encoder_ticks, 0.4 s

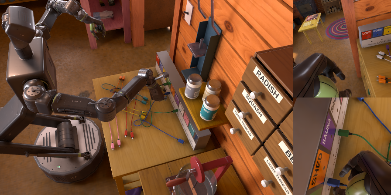R joints 84 27 -88 67 -118 74 -22, 689 -181 61, 59 43 -69, -7 -82 -57, 12, tips 15 28 124, 15 66 125, 7 44 74, -10 40 66, -22 40 59. L joints 90 71 -57 135 81 -87 84, 397 212 245, 8 -36 -93, -97 -23 0, 12, tips 15 -27 125, 15 -65 125, 6 -44 74, -10 -40 66, -21 -39 59. Torso joints 282. Base. Camera 325 -985 1125, 19 59 -78, 96 -29 1
3008,2356,1050,2807,706,2892,1798,12,15,28,124,15,66,125,7,44,74,-10,40,66,-22,40,59,3077,2854,1394,3579,2968,1063,2999,12,15,-27,125,15,-65,125,6,-44,74,-10,-40,66,-21,-39,59,282,0,0,2048

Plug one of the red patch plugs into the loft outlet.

3043,2452,1059,2964,723,2948,1802,12,14,28,125,15,66,125,7,43,73,-10,40,66,-22,40,59,3077,2854,1394,3580,2967,1063,2999,12,15,-27,125,15,-65,125,6,-44,74,-10,-40,66,-21,-39,59,282,0,0,2048
